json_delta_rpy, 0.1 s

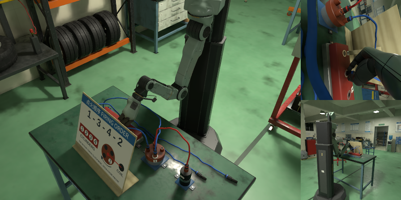R 623 -216 891, 18 -54 -82, 95 30 1, 0, tips 12 42 147, 24 68 149, 8 54 76, -13 52 67. Base. Camera 1470 389 1920, -68 -35 -64, -45 90 -1

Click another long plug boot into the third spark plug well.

{"arm": {"position": {"x": 0.0, "y": 0.0, "z": 2.7}, "thumb": {"thumb_x": -1.1, "thumb_y": -10.3, "thumb_z": 4.0}, "index": {"index_x": -1.7, "index_y": 9.9, "index_z": 4.6}, "middle": {"middle_x": 0.0, "middle_y": -0.7, "middle_z": 5.4}, "ring": {"ring_x": 0.0, "ring_y": -1.5, "ring_z": 3.1}}}
